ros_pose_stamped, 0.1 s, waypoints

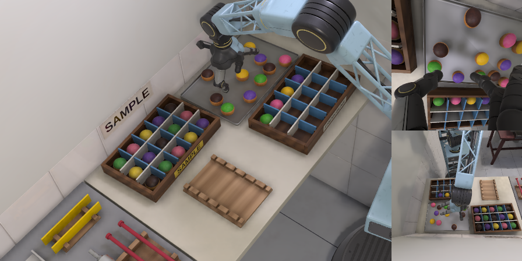R 753 -109 108, -2 -12 -99, -5 -99 12, 63, tips 0 -45 176, 30 123 159, 0 42 178, -30 124 157. Base. Camera 39 1065 1508, 39 -51 -77, -87 -48 -13
pose: {position: {x: 0.7526, y: -0.1086, z: 0.1076}, orientation: {x: 0.998, y: -0.023, z: -0.007, w: 0.062}}
gripper: {position: 0.0635}
thumb: {thumb_x: 0.0000, thumb_y: -0.0447, thumb_z: 0.1760}
index: {index_x: 0.0303, index_y: 0.1230, index_z: 0.1586}
middle: {middle_x: 0.0000, middle_y: 0.0421, middle_z: 0.1782}
ring: {ring_x: -0.0303, ring_y: 0.1244, ring_z: 0.1570}
base: {forward: 0.0000, left: 0.0000, turn_left: 0.000}

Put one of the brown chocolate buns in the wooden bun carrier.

pose: {position: {x: 0.7840, y: -0.0841, z: 0.0992}, orientation: {x: 0.998, y: 0.042, z: 0.000, w: 0.044}}
gripper: {position: 0.0633}
thumb: {thumb_x: 0.0000, thumb_y: -0.0446, thumb_z: 0.1761}
index: {index_x: 0.0303, index_y: 0.1254, index_z: 0.1562}
middle: {middle_x: 0.0000, middle_y: 0.0422, middle_z: 0.1783}
ring: {ring_x: -0.0303, ring_y: 0.1239, ring_z: 0.1577}
base: {forward: -0.0002, left: 0.0000, turn_left: -0.001}
